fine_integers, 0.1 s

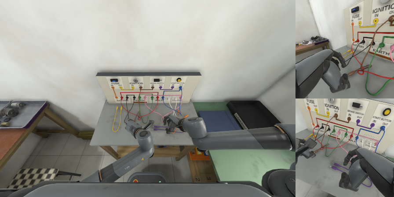R 396 -112 121, -12 41 -91, 99 -1 -14, 11, tips 17 27 108, 26 65 109, 6 44 75, -13 40 66. L 454 91 58, 54 -5 -84, -36 -92 -17, 10, tips 17 -28 108, 26 -65 109, 6 -44 75, -13 -40 67. Base. Head 0 49. Camera 128 -1 699, 66 0 -75, 0 -100 0
39636,-11187,12146,-19775,-18917,-2754,1110,1737,2695,10762,2561,6508,10885,560,4402,7502,-1311,4018,6636,45445,9076,5837,-28871,6242,-8634,1017,1698,-2778,10763,2561,-6503,10886,560,-4387,7482,-1312,-4040,6674,0,0,0,22,8504

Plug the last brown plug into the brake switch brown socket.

39635,-11057,12118,-19786,-18920,-2729,1118,1745,2690,10755,2551,6548,10892,560,4379,7536,-1329,3997,6590,45354,8117,3752,-28721,5968,-8730,1019,1675,-2747,10766,2538,-6509,10881,560,-4403,7405,-1319,-4050,6696,-8,0,6,43,8508
